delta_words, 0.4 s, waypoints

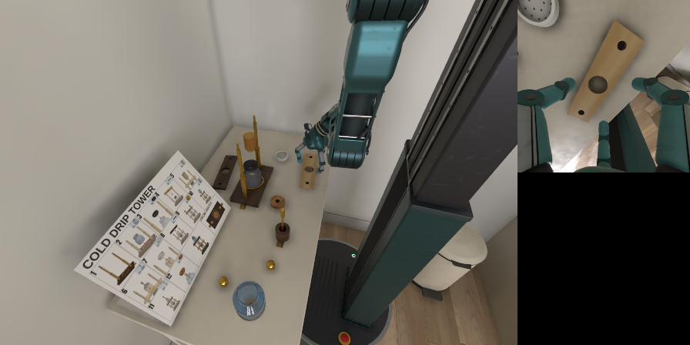R 184 695 761, -1 100 0, 97 1 -23, 95, tips 0 -56 152, 49 28 152, -48 28 152. Base. Camera 1474, -5 70 71, 100 7 0

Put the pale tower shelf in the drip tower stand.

R left 1 down 28 away 1 tipaway 0 open 1t500500500i500500500m500500500 B499500500
